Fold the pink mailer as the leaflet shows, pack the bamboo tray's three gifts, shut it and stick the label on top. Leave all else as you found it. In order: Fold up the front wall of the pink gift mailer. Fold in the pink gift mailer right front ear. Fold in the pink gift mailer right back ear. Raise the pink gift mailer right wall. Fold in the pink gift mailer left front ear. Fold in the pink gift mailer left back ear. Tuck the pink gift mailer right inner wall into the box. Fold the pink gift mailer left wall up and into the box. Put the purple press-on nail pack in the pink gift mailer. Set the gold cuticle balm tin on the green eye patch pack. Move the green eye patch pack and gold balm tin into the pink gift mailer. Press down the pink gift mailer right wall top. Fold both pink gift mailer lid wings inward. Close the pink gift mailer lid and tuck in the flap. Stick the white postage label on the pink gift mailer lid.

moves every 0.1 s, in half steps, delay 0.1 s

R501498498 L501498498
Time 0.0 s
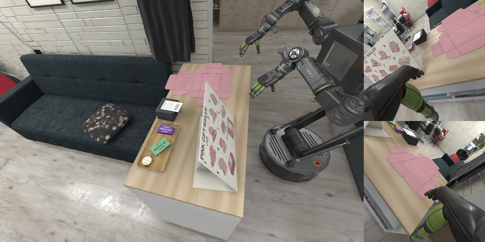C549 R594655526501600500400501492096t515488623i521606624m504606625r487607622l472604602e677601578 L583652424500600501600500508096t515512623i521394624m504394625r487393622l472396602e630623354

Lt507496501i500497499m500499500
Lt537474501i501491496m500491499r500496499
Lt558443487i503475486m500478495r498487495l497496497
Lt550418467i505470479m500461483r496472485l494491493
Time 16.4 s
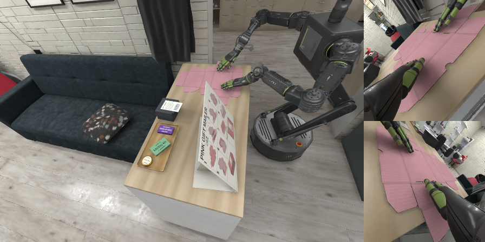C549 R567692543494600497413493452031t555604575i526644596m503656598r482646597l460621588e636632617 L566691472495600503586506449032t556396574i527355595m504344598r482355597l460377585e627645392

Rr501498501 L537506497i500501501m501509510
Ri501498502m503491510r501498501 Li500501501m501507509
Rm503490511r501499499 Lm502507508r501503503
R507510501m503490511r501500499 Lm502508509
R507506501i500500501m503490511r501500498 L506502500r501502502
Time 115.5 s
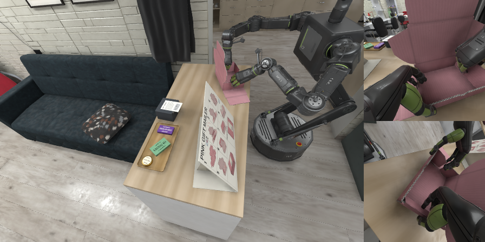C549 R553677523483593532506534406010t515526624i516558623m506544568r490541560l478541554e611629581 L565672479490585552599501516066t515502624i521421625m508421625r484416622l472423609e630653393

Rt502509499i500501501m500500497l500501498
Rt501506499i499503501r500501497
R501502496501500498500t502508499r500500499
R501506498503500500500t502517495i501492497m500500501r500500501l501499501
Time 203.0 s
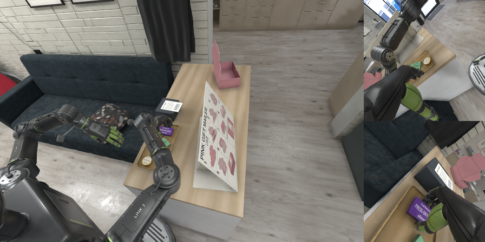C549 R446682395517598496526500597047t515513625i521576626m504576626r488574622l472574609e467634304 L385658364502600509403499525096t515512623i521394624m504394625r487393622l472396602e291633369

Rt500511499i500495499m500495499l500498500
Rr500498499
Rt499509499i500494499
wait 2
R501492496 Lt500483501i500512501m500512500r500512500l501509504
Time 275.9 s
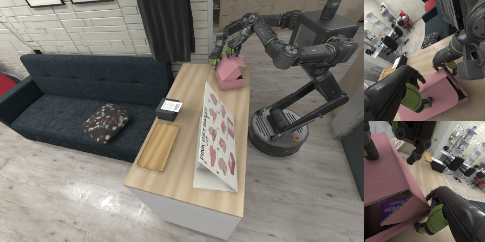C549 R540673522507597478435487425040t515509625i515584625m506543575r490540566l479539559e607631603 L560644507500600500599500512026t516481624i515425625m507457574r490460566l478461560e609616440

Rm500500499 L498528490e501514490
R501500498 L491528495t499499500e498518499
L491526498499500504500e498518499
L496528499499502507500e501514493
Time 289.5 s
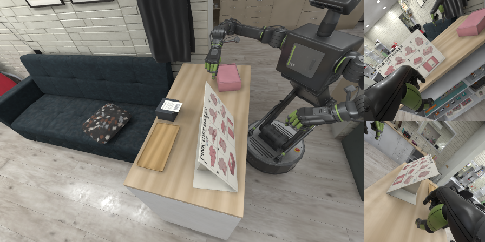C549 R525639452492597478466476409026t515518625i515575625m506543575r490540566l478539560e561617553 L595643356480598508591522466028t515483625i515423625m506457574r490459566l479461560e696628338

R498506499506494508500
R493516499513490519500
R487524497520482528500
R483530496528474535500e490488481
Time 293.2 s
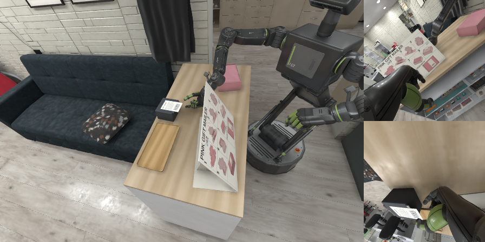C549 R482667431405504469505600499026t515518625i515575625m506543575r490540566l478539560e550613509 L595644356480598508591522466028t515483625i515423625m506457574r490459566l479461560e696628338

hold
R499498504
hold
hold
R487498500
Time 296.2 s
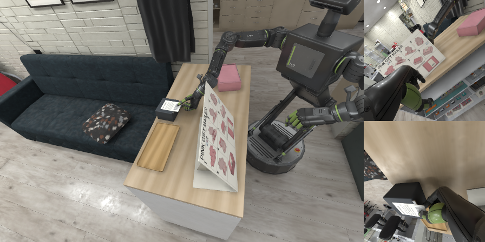C549 R471668427405505469505600499000t515541625i516554626m506543575r490540566l478539560e550617502 L595643356480598508591522466028t515483625i515423625m506457574r490459566l479461560e696628338

R500498503t502516493i503485493m500500497r500500497
Rt502517492i503483492m500500497l501500497
Rt501516494m500500497r500500497
Rm500500497r500500497l501500497
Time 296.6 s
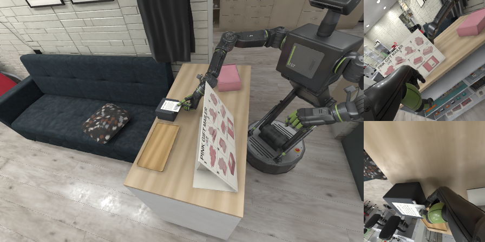C549 R471668427405505469505600499000t515543624i517553625m506543572r490540564l479539558e550617502 L595644356480598508591522466028t515483625i515423625m506457574r490459566l479461560e696628338

Rm500500497r500500497
R505496504m500500497r500500497l500500498
R506488505m500500497r500500497l500500498
R513478506
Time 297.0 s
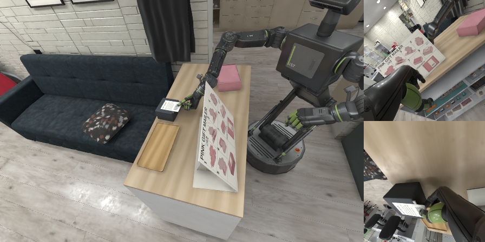C549 R471668427405505469505600499000t515543624i517553625m506544568r490540560l479539555e550617502 L595644356480598508591522466028t515483625i515423625m506457574r490459566l479461560e696628338

R522466508t502516493i503484493m500500497r500501498l500501498
R525458511
R530454518
R536450523m500501498r499501499l500501499e507462535
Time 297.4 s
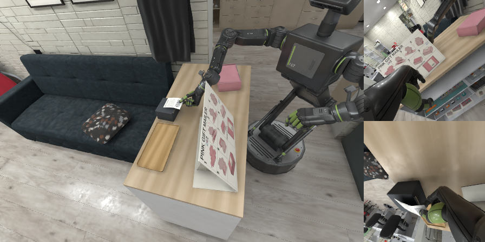C549 R475661429405504469505600499000t516543624i519553625m506544565r490541558l479540552e550613506 L595643356480598508591522466028t515483625i515423625m506457574r490459566l479461560e696628338

R543448532e509460542
R552448537e511462549
R562456532500498500500t502515494i500483493r500502499l500501499
R570466523500494500500
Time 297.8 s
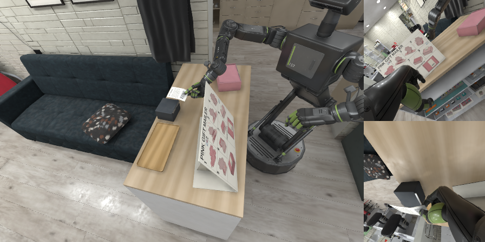C549 R486649435405504468505600499000t515544624i520553625m506545563r490541557l478541551e552602518 L595643356480598508591522466028t515483625i515423625m506457574r490459566l479461560e696628338

R576478513498492499500
R580484506498492499500t505515494
R581488501500492500500
R582488500500490500500
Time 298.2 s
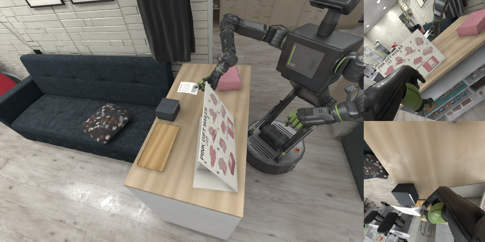C549 R503645438407505463506600499000t514543624i517552625m506545563r490543556l478542551e554599525 L595643356480598508591522466028t515483625i515423625m506457574r490459566l479461560e696628338

R582488500500490500500e508482509
R581488501500492500500e509480505
R582488503500492500500e509482502
R575490502500492500500e506486500
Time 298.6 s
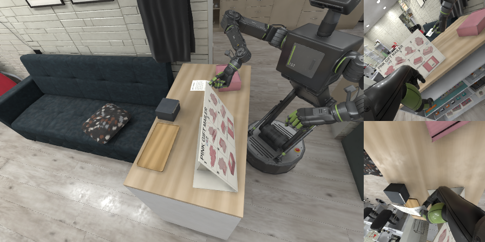C549 R519643437410504457505600499000t514543624i517552625m506545563r490543556l478542551e556596527 L595644356480598508591522466028t515483625i515423625m506457574r490459566l479461560e696628338

R546492502
R514496502500498500500
hold
hold
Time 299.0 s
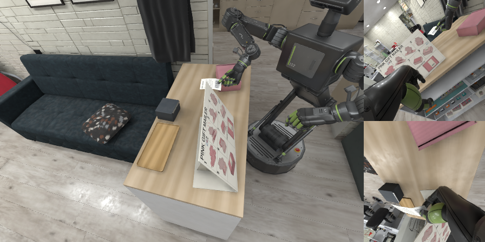C549 R530641437412504453505600499000t514543624i517552625m506545563r490543556l478542551e557594527 L595643356480598508591522466028t515483625i515423625m506457574r490459566l479461560e696628338

hold
Rt506516494i502484493 B498498494
B494496483
B490493470
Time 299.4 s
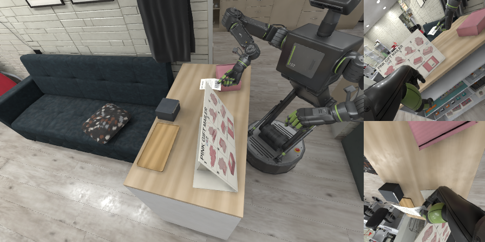C549 R529641438411505454505600500000t514543624i516552625m506545563r490543556l478542551e557594528 L594644356480598508591522465028t515483625i515423625m506457574r490459566l479461560e695628339

B486490459
B482488449
B479486441
R503498503 B477484434
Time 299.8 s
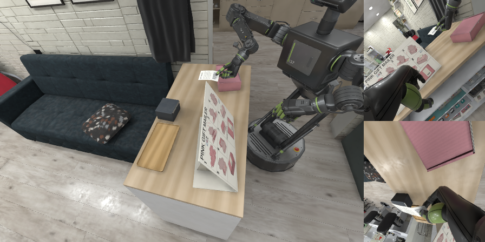C549 R530641461407505465505600499000t514543624i517552625m506545563r490543556l478542551e568594547 L585643372481598511586522454028t515483625i515423625m506457574r490459566l479461560e682628342

B475483429
B473483425
B473483424
B474483425
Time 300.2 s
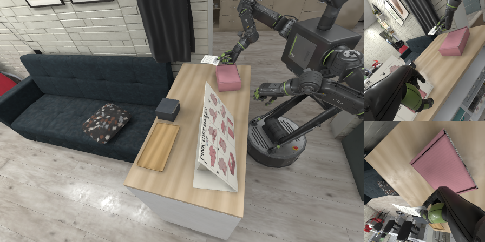C549 R537641501401505485505600498000t514543624i517552625m506545563r490543556l478542551e593594577 L572644403484598515575522437028t515483625i515423625m506457574r490459566l479461560e661628352

B475484429
Rt507516494 B476485434
B479486440
B482488448
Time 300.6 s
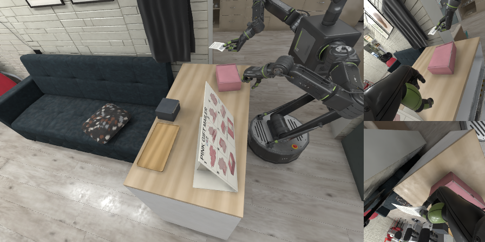C549 R554641540400505507504600497000t514543624i517552625m506545563r490543556l478542551e625595601 L567643436487598518559522422028t515483625i515423625m506457574r490459566l479461560e642628367

B486490458
B490492470
B494495482
hold
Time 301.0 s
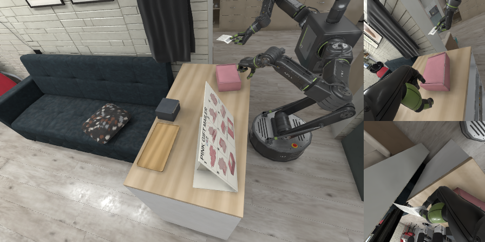C549 R570641562402504521504600496000t515543624i517552625m506545563r490543556l478542551e649595613 L567643458490598519547522415028t515483625i515423625m506457574r490459566l479461560e632628379

hold
hold
hold
hold
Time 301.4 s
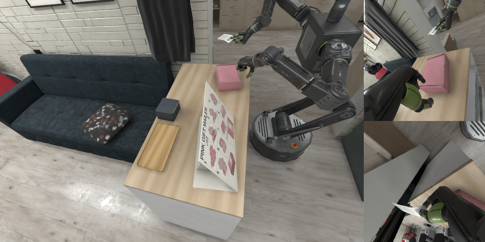C549 R569641562402505522504600496000t515543624i517552625m506545563r490543556l478542551e648595613 L566644458490598519547522415028t515483625i515423625m506457574r490459566l479461560e632628379

R504498495500498500500 L501496508499502502500t500498500i500501500
R497504461497482495500 L479498537495508503500t500488500i500512500
R490512423494464489500 L455502570489514504500t500488500
R488518407493458486500 L444506586487518502500t500498500i500504500
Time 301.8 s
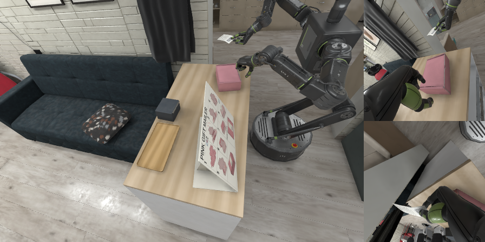C549 R569642555401508512507600495000t515543624i517552625m506545563r490543556l478542551e646595611 L563644463489598517543520412019t515477625i515429626m506457574r490459566l479461560e622628386

R489518406493456486500 L443504588486518504500t500494498i501506498m500500499r500500499l500500499
R490514404492456488500 L447502586488518505500t500497500i500504500m500499500r500501500l501500500
R492512403494456489500e466502466 L449500586488518505500t500495499i500505499m500500499
R490514401495456488500 L448502585488518505500t501494499i501507499m500500497r500500498l500500498
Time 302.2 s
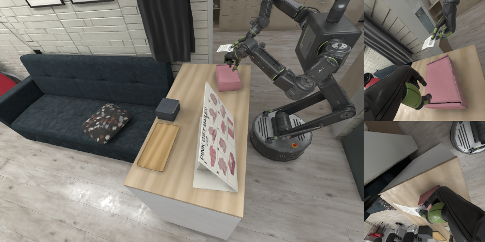C549 R566646536403517484518598494000t515543624i517552625m506545563r490543556l478542551e641596607 L551645479490599510532513406010t515471624i515435625m506457574r490460565l479461559e608628400

R489516403493456486500 L448500585486518507500t500501500i500499500m500500501r499500500l500501500
R486516403492456488500 L447502586488516505500t500498500i500502500m500500501l500501500
R487514412494458489500e474518481 L450502579489516506500t500495499i500505499m500500499r500499498l500500499e468472610
R495506445495474493500t508516493e474522475 L471502549493510505500t500492498i501508498m500500497r500500497l501500497
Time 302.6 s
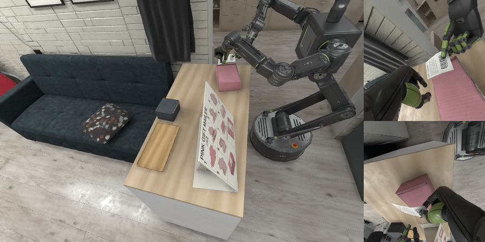C549 R564651510418525449530595498000t515543624i517552625m506545563r490543556l478542551e630599595 L537646500488599501517503401006t515468624i516438625m506457574r490460565l479461559e595623430

R500500482e490512494 L494496516t499503501i499497501m500500501r500500501l500500501
R505498497500498500500 Lr500500502l500500502
R504498501 Lr500500502l500500502
L501498498500500500500r500500501
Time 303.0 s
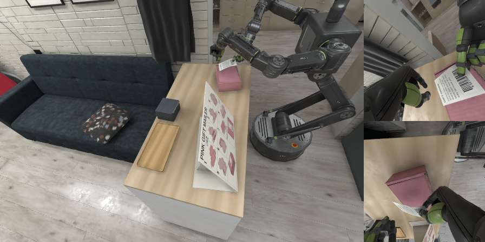C549 R563652505423526442532595499000t515543624i517552625m506545563r490543556l478542551e629601594 L535646504486599499514501401005t515467624i515439625m506457573r490460565l479461559e594621432

Li500499500
hold
hold
hold
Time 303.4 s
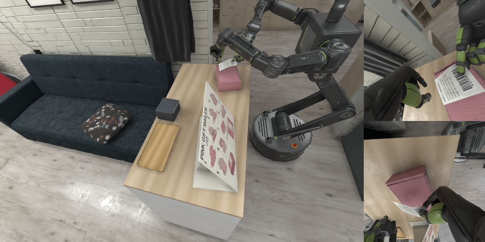C549 R563652505423526442533595499000t515543624i517552625m506545563r490543556l478542551e629601595 L535646504486599499514501401008t514470625i515437625m506457574r490460566l479461559e594621433

hold
R503498500 L503496500
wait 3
R500516503496498505500
R496532507492498509500 L506502500
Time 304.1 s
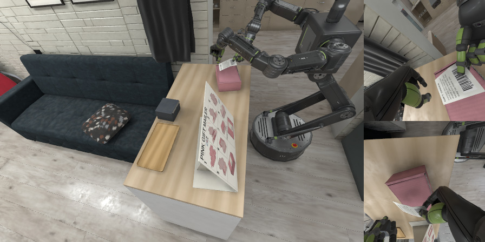C549 R563652505423526442533595499000t515543624i517552625m506545563r490543556l478542551e629601595 L535646504486599499514501401008t514470625i515437625m506457574r490460566l479461559e594621432

R495538509492498509500 L517520502
R498532509493496508500 L531538501
R500524506 L537546497
R503516500 L537546497500498500500
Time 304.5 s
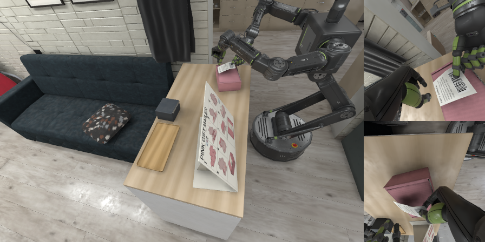C549 R562660507423518439527596494000t515543624i517552625m506545563r490543556l478542551e629608598 L539652504486599499514501401008t514470625i515437625m506457574r490460566l479461559e595626427

R503506497 L525542498
L514536499
L507530501
L503526500
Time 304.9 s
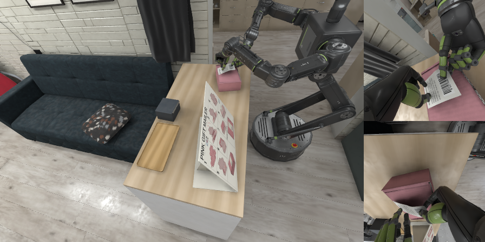C549 R562661506423517439526596494000t515543624i517552625m506545563r490543556l478542551e629609598 L543660503486599499515501401008t514470625i515437625m506457574r490460566l479461559e596630424

L502520501
L503514500
L503512500
R502500501 L503512500t501500500
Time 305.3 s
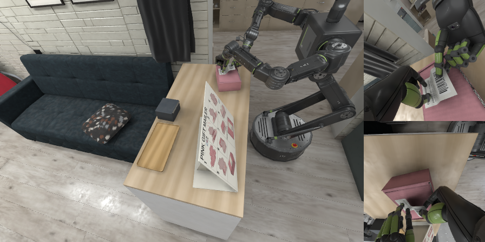C549 R562661506423517439527596494000t516543624i517552625m506545563r490543556l478542551e629609598 L543664503486599499515501401008t514470625i515437625m506457574r490460566l479461559e597632423

hold
Li500499501
Lt502500500i500498501
hold
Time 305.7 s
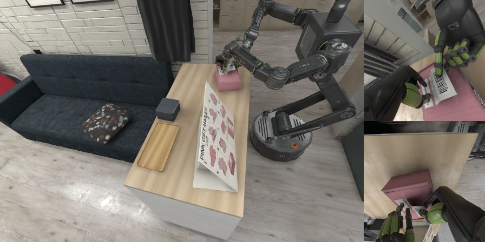C549 R562662506423518439527596494000t516543624i517552625m506545563r490543556l478542551e629609598 L543664504486599499515501401008t514470625i515437625m506457574r490460566l479461559e597633423

Rt506516494
Li499497500
R500498500
hold
Lt502500500i499497501
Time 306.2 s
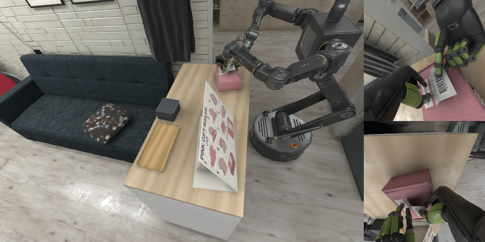C549 R562662506423517439527596494000t516542624i517552625m506545563r490543556l478542551e629609598 L543664504486599499515502401008t515470624i515437625m506457574r490460566l479461559e597633423

R502498501
hold
hold
R500496500t503508497i501492497 Li499496501
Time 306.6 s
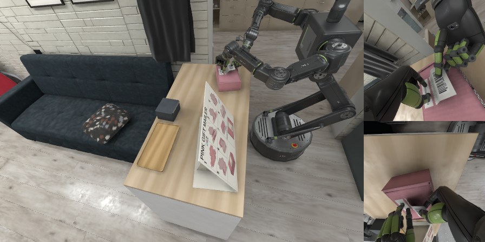C549 R562662506423518439527596494000t516542624i517552625m506545563r490543556l478542551e629609598 L543664504486599499515502401008t515470624i515437625m506457574r490460566l479461559e597633423

R502494501t500501500i500499500
R502494501t500498500i500502500
R503494500t501496500i500504500
R501494498t501489500i499512500m500500502r500499502l500499501 Li499495501
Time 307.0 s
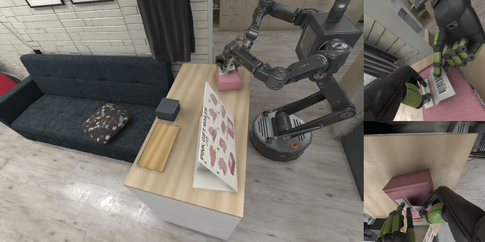C549 R562661507423518439527596494000t515541625i517553626m506545563r490543556l478542551e629609598 L543664504486599500515502401008t515470624i515437625m506457574r490460566l479461559e597633423

R502494501t500488500i498514499m500497504r500497503l501497503
R502492501t499491500i498513499m500499507r500499505l500499504
Rt499496500i498509499m500500504r500499504l500499503
R501496498m500500503l501499506
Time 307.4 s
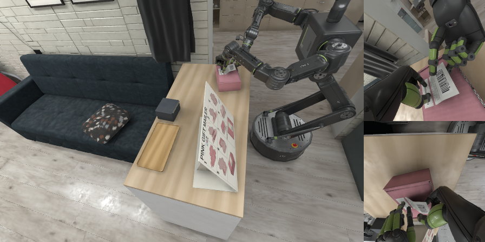C549 R562660507423518439527596494009t516530624i515566624m506542567r490541559l478540553e629608598 L543664504486599500515502401008t515470624i515437625m506457574r490460566l479461559e597633423

Rm500500502r500500502
Ri500501501m500500502r500500502 Li499494501
Ri500500501m500500502r500500502
Ri500499501m500500502r500500502
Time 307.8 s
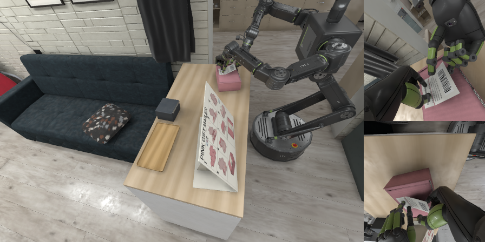C549 R562660507423518439527596494013t515528625i515570624m507543571r490541563l479539559e629608598 L543664504486599499515502401008t515470624i515437625m506457574r490460566l479461559e597633423

Ri499498501m500500502r500500502
Ri499497501m500500502r500500502 Li499494501
hold
Ri500498501m500501502
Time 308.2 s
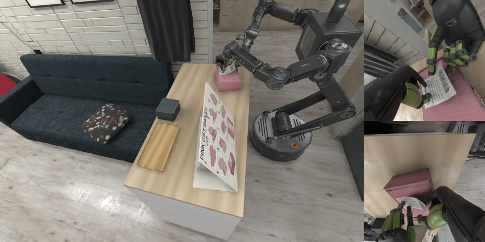C549 R562660507423518439527596494011t515528625i515567626m507543573r490541565l479539559e629608598 L543664503486599499515502401008t515470624i515437625m506457574r490460566l479461559e597633423

Ri500499500
R502498501 Li499494501
R509496508
R521494516i500499500
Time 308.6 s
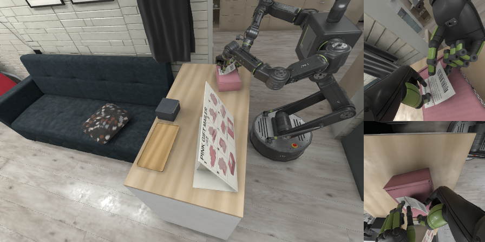C549 R562660506423517439527596494011t515528625i515565626m507544574r490541566l479539559e629608598 L543664503486599499515502401008t515470624i515437625m506457574r490460566l479461559e597633423

R527490521 Lt501501501i499494502
R530488523e522488524
R542482534e535484536
R554476547e549486548 Lt501502500i499493501
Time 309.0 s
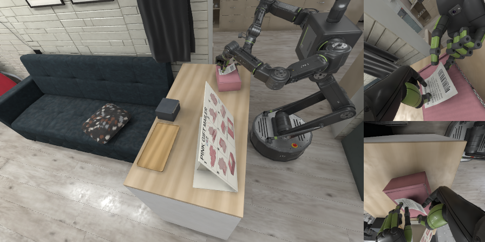C549 R567658510423517439526596494010t515528625i515565626m507544574r490541566l479539559e633606603 L543664503486599499515502401008t515469625i515437626m506457574r490460566l479461559e597633423

R555470561e562490559
R548466570e571490559
R538466575
R533466578
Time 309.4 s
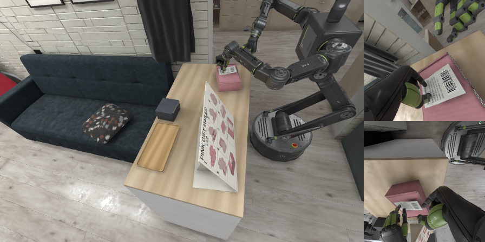C549 R578652523423517439526596494010t515528625i515564626m507544574r490541566l479539559e646604615 L543664503486599500515502401008t515470624i515437625m506457574r490460566l479461559e597633423

R531466580
R529468573
R519478545 Lt500501500i499492501
hold
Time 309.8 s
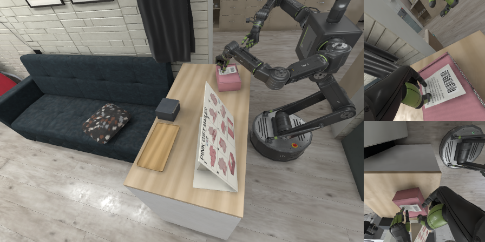C549 R585644542423517439526596494010t515528625i515564626m507544574r490541566l479539559e665607627 L543664504486599499515502401009t515470624i515437625m506457574r490460566l479461559e597633423

hold
hold
Lt500497499i500500501
Lt500493499i501506499m500500498r500499498l500499498
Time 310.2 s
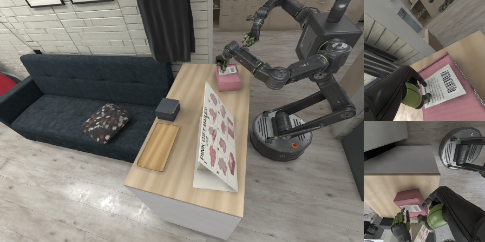C549 R585644542423518439527596494010t515528625i515564626m507544574r490541566l479539559e665607627 L543664503486599499515502401009t515470624i515436625m506457574r490460566l479461559e597633423

Rt500490500i500511500 L503502500t500494499i500505499r500500498
Rt500478500i500523500 L504486498t500499500i500501499m500500499r500500499l501500500
Rt500476500i500524500 L518478497t500505501i500497500m500500501r500500501l501500501
R504496498i500516499 L539482497t499507501i499495501m500500502r500500502
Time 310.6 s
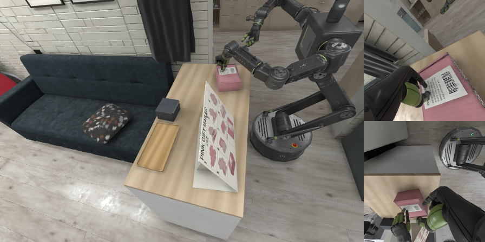C549 R585644542423518439527596494025t515519625i515575626m507544574r490541566l479539559e665607627 L543664504486599499515501401002t515465623i516440624m506457572r490460564l478461558e597632424

Ri500506499 L544496495t500505501l500500501e508496475
L532506496
L521512497i500499500
L513520498
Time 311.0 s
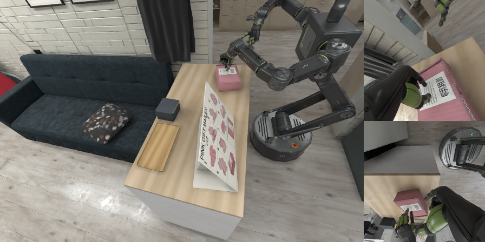C549 R586644542423517439527596494049t515503625i515590625m507544574r490541566l479539559e666607627 L551662504486599499515501401010t515471624i515436625m507457574r490460566l479461559e598631419

L506516500
hold
L506500500
L511484499i500499501
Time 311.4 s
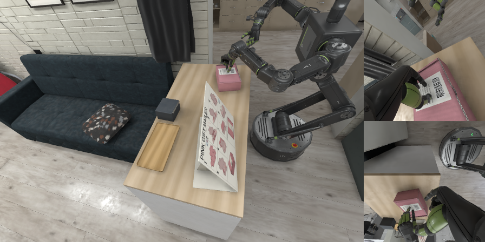C549 R586644542423518439527596494049t515503625i515590625m507544574r490541566l479539559e666607627 L552665503486599499515501401011t515472624i515436625m507457574r490460566l479461559e599633418

L523478498
L539482497
L545496497
L535506496
